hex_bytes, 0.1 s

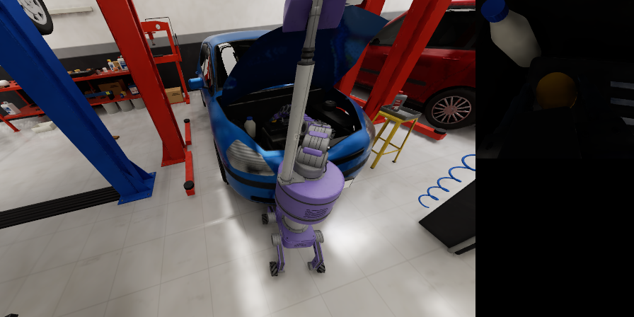R 307 791 1503, -37 69 62, 86 0 51, 69. Base. Camera 1586, -5 65 76, 100 8 0

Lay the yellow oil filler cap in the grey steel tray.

7FE80480675B7F88A2453800800800
